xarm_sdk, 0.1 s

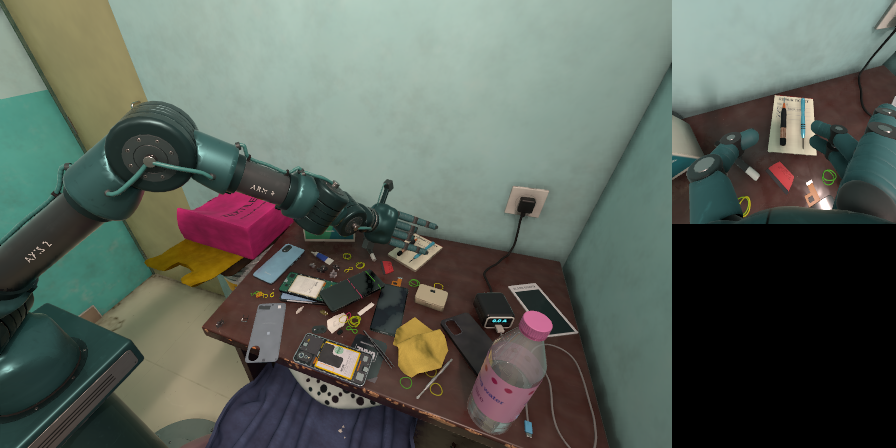R 644 -590 116, 73 -33 -59, -35 -93 9, 61, tips 0 -40 137, 35 101 131, 12 39 139, -12 39 141, -35 99 132. Camera -33 -712 621, 74 34 -58, 38 -92 -5
arm.set_servo_cartesian([643.9, -590.3, 116.2, 171.3, -53.2, -13.5])
arm.set_gripper_position(409)
arm.move_thumb(0.0, -39.8, 137.5)
arm.move_index(34.5, 101.0, 130.7)
arm.move_middle(11.5, 38.9, 139.4)
arm.move_ring(-11.5, 39.3, 141.0)
arm.move_little(-34.5, 98.9, 132.4)

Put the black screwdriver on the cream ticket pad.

arm.set_servo_cartesian([622.1, -580.5, 131.4, 177.3, -54.6, -21.1])
arm.set_gripper_position(469)
arm.move_thumb(0.0, -43.8, 142.9)
arm.move_index(34.5, 103.0, 128.8)
arm.move_middle(11.5, 42.2, 145.2)
arm.move_ring(-11.5, 44.1, 146.7)
arm.move_little(-34.5, 102.4, 129.0)
